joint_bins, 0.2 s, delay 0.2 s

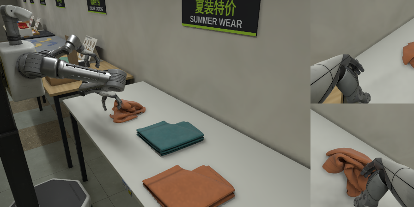R joints 65 44 -100 131 25 -98 131, 511 -116 873, 2 -1 -100, 93 -37 2, 69, tips 12 8 134, 24 93 135, 7 94 136, -12 94 131. L joints 39 59 -33 139 45 -98 67, 558 249 1065, 0 0 -100, -100 0 0, 65, tips 12 -10 134, 25 -91 135, 6 -92 135, -11 -92 131. Torso joints 766. Base. Camera -158 -1598 1587, 52 75 -40, 81 -58 -4

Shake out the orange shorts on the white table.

128 129 128 129 128 128 128 171 128 128 128 128 128 128 128 128 128 128 128 128 128 128 128 128 128 128 128 158 128 128 128 128 128 128 128 128 128 128 128 128 128 128 128 128
